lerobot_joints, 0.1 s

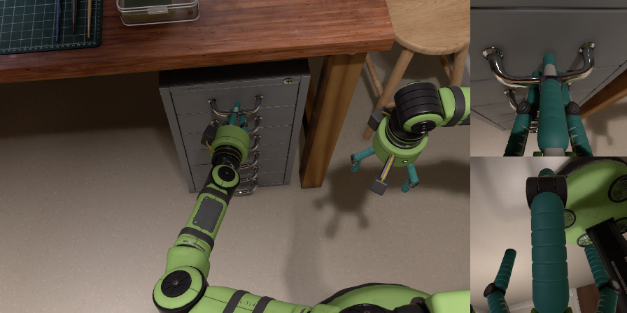R joints 94 2 -85 91 -86 95 -91, 404 82 716, 0 0 -100, 0 -100 0, 102. L joints 36 62 -62 86 144 9 -38, 630 349 581, 92 -21 -34, 0 -84 54, 17. Torso joints 439. Camera 24 379 1647, 42 -1 -91, -8 -100 -2
{"right_j1.pos": 93.8, "right_j2.pos": 1.9, "right_j3.pos": -85.3, "right_j4.pos": 90.7, "right_j5.pos": -86.1, "right_j6.pos": 94.7, "right_j7.pos": -91.0, "right_grip.pos": 100, "left_j1.pos": 35.8, "left_j2.pos": 62.2, "left_j3.pos": -61.6, "left_j4.pos": 86.2, "left_j5.pos": 143.9, "left_j6.pos": 8.8, "left_j7.pos": -38.3, "left_grip.pos": 17, "t1.pos": 439.3}

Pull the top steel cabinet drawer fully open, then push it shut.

{"right_j1.pos": 93.8, "right_j2.pos": 1.9, "right_j3.pos": -85.3, "right_j4.pos": 90.7, "right_j5.pos": -86.1, "right_j6.pos": 94.7, "right_j7.pos": -91.0, "right_grip.pos": 100, "left_j1.pos": 34.8, "left_j2.pos": 61.8, "left_j3.pos": -60.0, "left_j4.pos": 85.8, "left_j5.pos": 142.7, "left_j6.pos": 8.5, "left_j7.pos": -38.1, "left_grip.pos": 40, "t1.pos": 439.4}
